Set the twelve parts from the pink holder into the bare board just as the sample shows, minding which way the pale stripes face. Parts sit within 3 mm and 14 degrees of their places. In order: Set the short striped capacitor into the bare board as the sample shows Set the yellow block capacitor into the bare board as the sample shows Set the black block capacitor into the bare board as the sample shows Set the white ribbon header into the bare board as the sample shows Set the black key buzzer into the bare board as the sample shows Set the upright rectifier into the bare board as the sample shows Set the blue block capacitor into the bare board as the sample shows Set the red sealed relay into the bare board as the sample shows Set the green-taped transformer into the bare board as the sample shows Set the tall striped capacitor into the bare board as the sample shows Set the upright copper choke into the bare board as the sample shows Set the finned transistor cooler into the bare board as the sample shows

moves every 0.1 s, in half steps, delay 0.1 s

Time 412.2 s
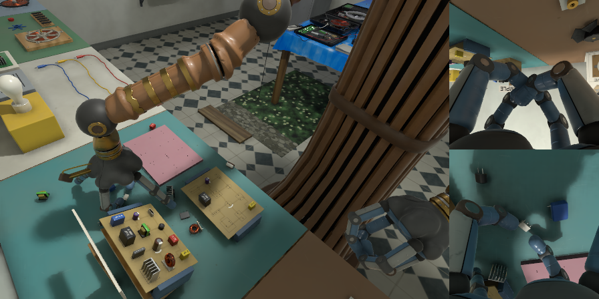C545 R442662358500600500525500597031t500475663i646500658m500525663r356500659e523548392 L577630306425564483559554441000t500496634i508506651m497494652r493507651e717552351

R493518494 Lt500512528
Lt500512529
hold
Lt500513528
hold
Rt500505500m500495500
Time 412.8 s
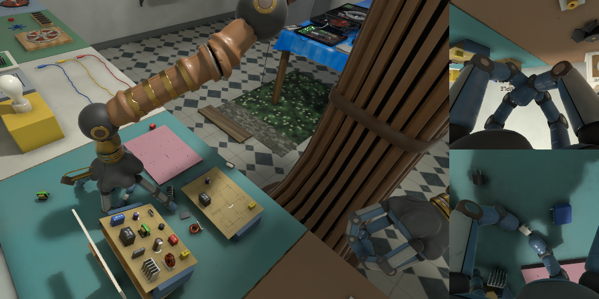C545 R442663358500600499525501597031t500475663i646500658m500525663r354500658e522548394 L578630306425564483559554441000t500497634i508506651m497494652r493507651e717552351

hold
Rt500505500m500495500 Lt500512528
Rt500505500m500495500 Lt500512529
Rt500505500m500495500 Lt500512528
Rt500505500m500495500 Lt500512529
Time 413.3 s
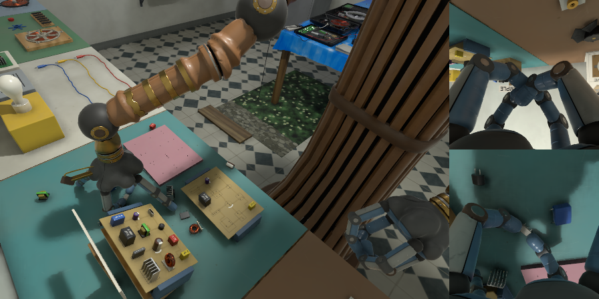C545 R442663358500600499525501597017t500482663i646500658m500518663r354500658e522548394 L577630306425564483559554441000t500497634i508506651m497494652r493507651e717552351

Rt500501499m500499499 Lt500512528
Rt500502497i498500502m500496496r503500502 Lt500512529
Ri493500506m500495495r506500505 Lt500512528
Rt500503498i492500506m500495497r508500506
Ri492500506r508500506
Rt500504498i492500506m500495497r508500506
